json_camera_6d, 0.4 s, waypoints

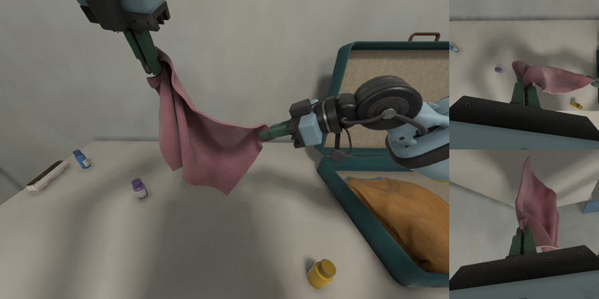R 104 -41 382, -72 17 67, -46 61 -65, 3. L -144 -164 295, 0 48 88, 97 22 -12, 4. Base. Head 0 34. Camera 523, 0 -83 -56
{"right": {"position": [0.104, -0.041, 0.382], "rotation": [0.518, 0.775, 0.362, -0.456, 0.608, -0.649], "gripper": 0.003}, "left": {"position": [-0.144, -0.164, 0.295], "rotation": [0.248, -0.851, 0.462, 0.969, 0.218, -0.117], "gripper": 0.004}, "base": [0.000, 0.000, 0.000], "head": [0.000, 0.600]}

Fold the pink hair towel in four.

{"right": {"position": [0.130, -0.074, 0.358], "rotation": [0.707, 0.612, 0.353, -0.292, 0.708, -0.643], "gripper": 0.000}, "left": {"position": [-0.148, -0.144, 0.310], "rotation": [0.347, -0.790, 0.505, 0.938, 0.290, -0.190], "gripper": 0.002}, "base": [0.000, 0.000, 0.000], "head": [0.000, 0.601]}
